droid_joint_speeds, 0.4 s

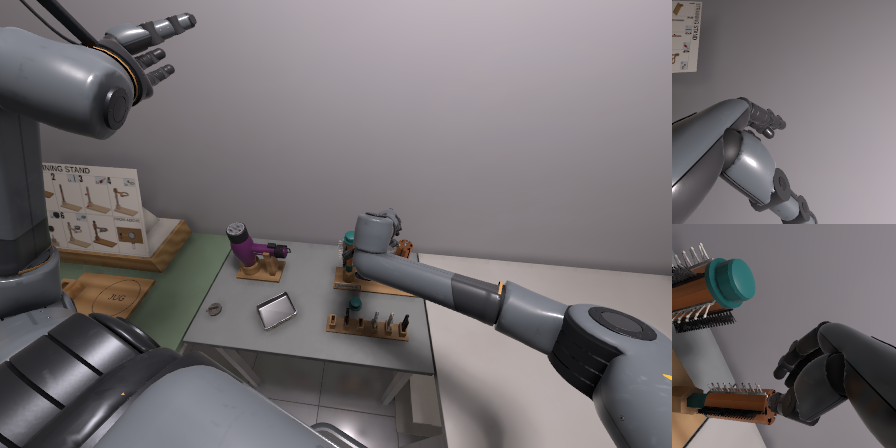R joints 68 15 -84 84 15 -81 52, 610 94 244, 35 -47 -81, 85 52 7, 16, tips 16 30 124, 25 63 124, 6 63 125, -13 40 66. L joints -8 59 65 136 -142 82 -40, 428 479 703, 98 2 17, -4 -95 32, 96, tips 17 13 122, 29 -106 123, 6 -107 125, -18 -107 121. Torso joints 802. Base. Camera 124 36 759, 64 32 -70, 44 -90 0

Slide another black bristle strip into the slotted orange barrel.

[0.01, 0.46, 0.21, 0.79, 0.50, 0.36, -0.58, 0.82, 0.000, 0.000, 0.000, 0.000, 0.000, 0.000, 0.000, 0.000, 0.000, 0.000, 0.000, 0.000, 0.01, 0.02, 0.00, -0.02, 0.00, 0.01, 0.00, 0.00, 0.000, 0.000, 0.000, 0.000, 0.000, 0.000, 0.000, 0.000, 0.000, 0.000, 0.000, 0.000, -0.006, 0.000, 0.000, 0.000]
